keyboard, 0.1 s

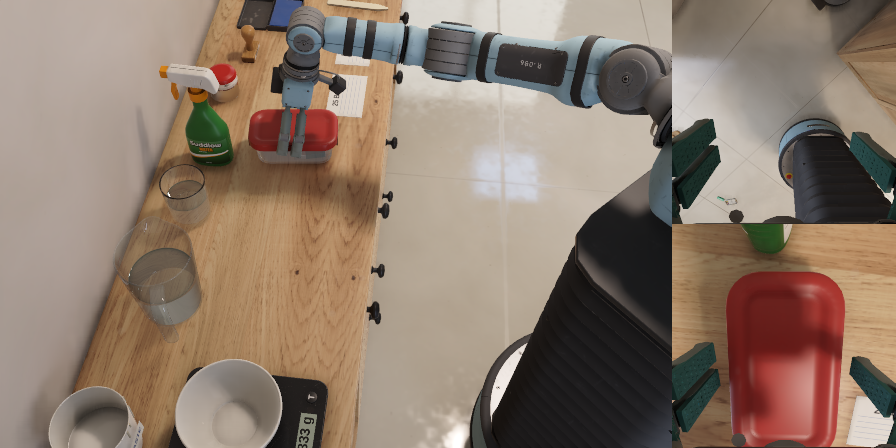R -103 932 913, -18 98 -2, 1 2 100, 120. L 262 926 59, 0 100 0, -61 0 79, 120. Camera 991, -1 80 59, 100 2 0

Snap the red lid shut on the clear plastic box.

R> d1 r9
